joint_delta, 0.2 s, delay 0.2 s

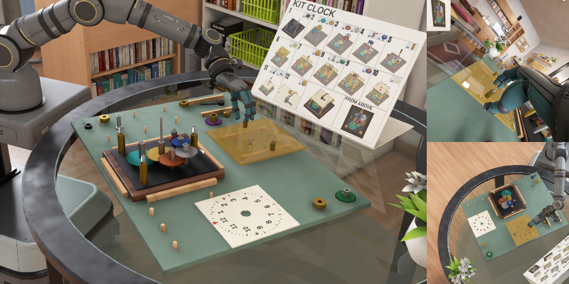R joints -15 53 8 61 -75 55 99, 696 75 56, 29 -24 -93, 71 -59 38, 43, tips 13 11 104, 20 67 105, 5 67 106. Torso joints 229. Base. Camera 1066 -1062 649, -32 81 -49, 92 38 3

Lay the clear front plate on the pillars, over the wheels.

R495514491509490490526499t500500500i500500500 B500500500
